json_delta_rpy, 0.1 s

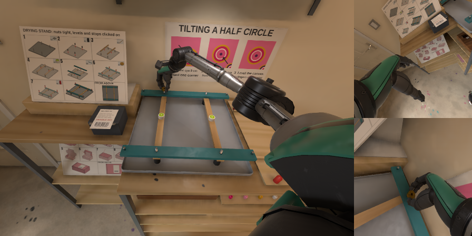R 689 -365 96, 0 0 -100, 99 13 0, 21, tips 15 29 124, 23 65 125, 6 65 124, -10 43 56, -22 41 51. L 398 323 218, 0 -1 -100, -93 37 0, 96, tips 15 12 123, 21 -106 124, 4 -106 125, -13 -107 122, -28 -104 102. Base. Head -33 38. Camera 111 -47 490, 60 -43 -67, -54 -84 5

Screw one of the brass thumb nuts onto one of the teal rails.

{"right": {"position": {"x": 0.5, "y": -0.7, "z": -0.9}, "grip": 0.06}}
